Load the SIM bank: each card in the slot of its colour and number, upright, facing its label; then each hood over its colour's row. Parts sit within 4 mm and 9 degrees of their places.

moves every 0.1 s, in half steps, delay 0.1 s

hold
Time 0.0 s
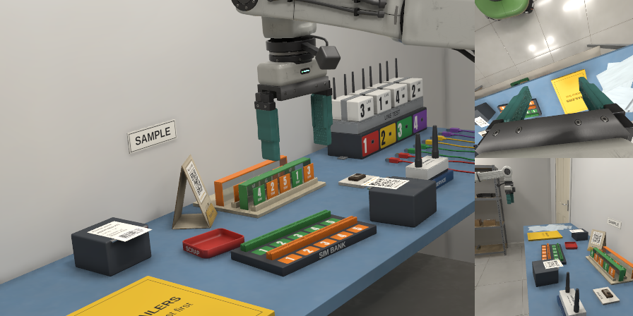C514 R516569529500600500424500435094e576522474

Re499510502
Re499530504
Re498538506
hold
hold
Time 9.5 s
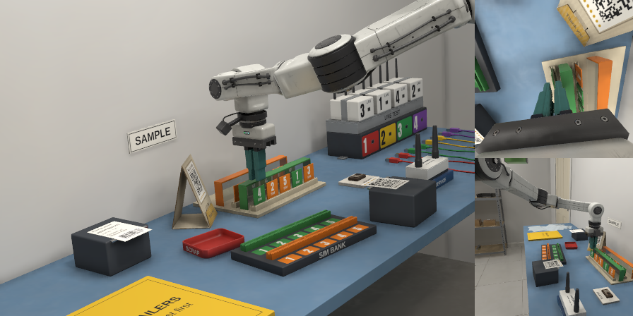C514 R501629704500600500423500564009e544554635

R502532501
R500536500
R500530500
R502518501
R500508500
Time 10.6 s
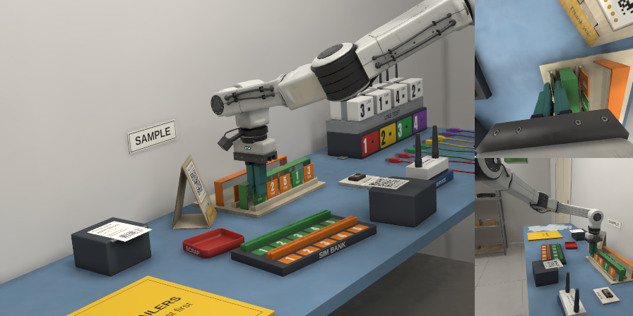C514 R501638704500600500423500564009e545558638

hold
hold
R500498500
R500488500
R500474500
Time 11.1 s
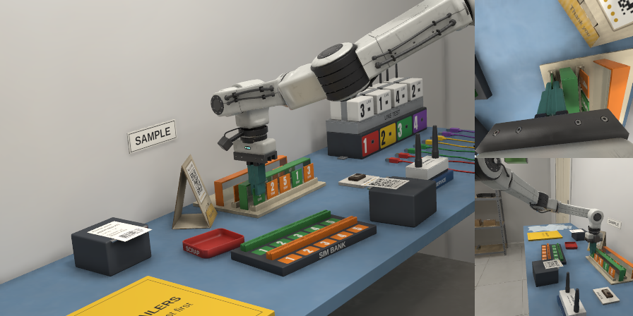C514 R501638704500600500423501564002e545558638

R500454500
R503436497e490466480
R508420488500502500500e489458467
R513414473e493458456
R523424455500504500500e502466440
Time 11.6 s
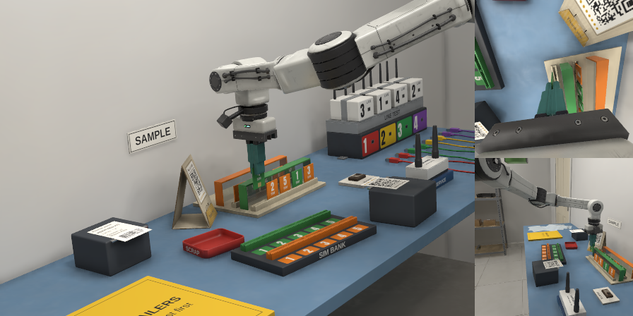C514 R502622702500600500423500564002e544552633

R532440439500506500500e513474425
R542460421501508498500e526484412
R548474408499508497500e536490405
R550490400499510497500e548500402
R550504400500510500500e555504404
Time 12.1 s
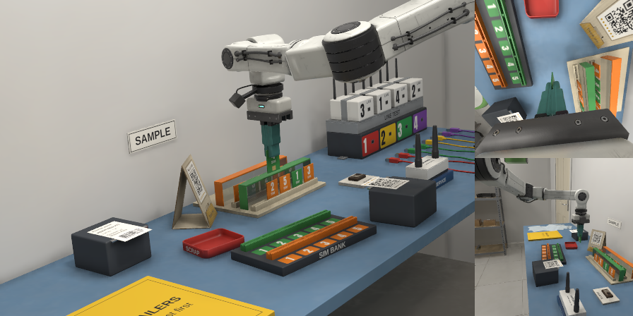C514 R512610683499600500427500569002e549545612

R549520404500508500500e559506412
R546534414499506497500
R536550434499506497500
R523560453
R513560473
